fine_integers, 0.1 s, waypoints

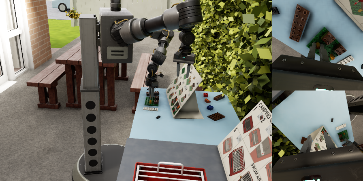R 395 -300 317, 0 0 -100, -86 51 0, 41. L 308 58 35, 0 1 -100, 24 -97 -1, 15. Base. Camera -80 -1591 804, 15 90 -40, 99 -15 3
39512,-29970,31749,-15610,27224,-2,4057,30831,5781,3549,-31098,-3813,17,1456,0,0,0

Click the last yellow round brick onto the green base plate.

39520,-29902,31740,-15571,27252,20,4057,30926,5836,3221,-31099,-3812,15,47,2,0,5
